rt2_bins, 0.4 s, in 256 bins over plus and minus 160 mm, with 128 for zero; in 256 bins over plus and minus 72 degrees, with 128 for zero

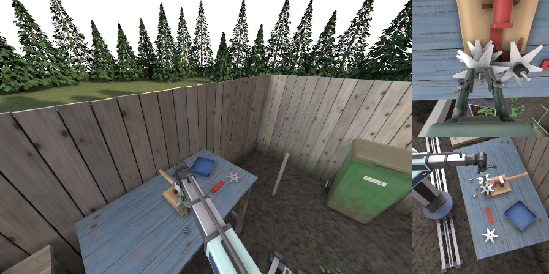R 551 459 115, 0 0 -100, 87 -49 0, 25. Base. Camera 43 192 840, 85 21 -48, 24 -97 0

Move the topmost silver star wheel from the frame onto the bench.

0 128 128 156 128 128 128 255 128 128 128
